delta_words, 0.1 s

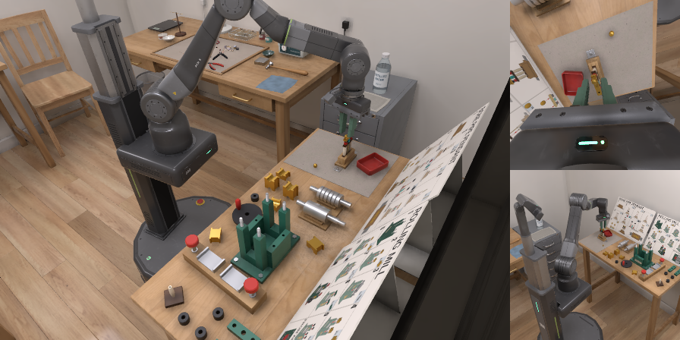R 243 622 909, 0 100 0, -63 0 78, 22. Base. Camera 753, -5 64 77, 100 7 0

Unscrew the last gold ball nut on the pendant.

R down 11 near 1 tipaway 0 B500500500
